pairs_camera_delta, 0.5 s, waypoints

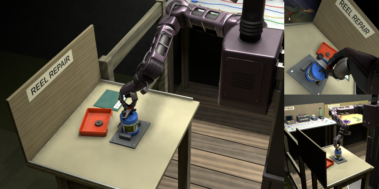R -49 44 1539, 6 81 58, -95 -13 29, 10, tips 13 28 104, 20 49 105, 5 53 105, -8 34 52, -18 33 47. Base. Camera 1075, -6 -80 -59

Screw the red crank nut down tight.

position x=-1 y=-1 z=+0 rotation rx=+3.9 ry=+48.6 rz=+35.4 grip=-10 thumb thumb_x=+1 thumb_y=+11 thumb_z=-3 index index_x=-1 index_y=-5 index_z=-2 middle middle_x=+0 middle_y=-5 middle_z=-2 ring ring_x=+0 ring_y=+1 ring_z=-4 little little_x=+0 little_y=+1 little_z=-3 | base forward=+0 left=+0 turn_left=+0.0
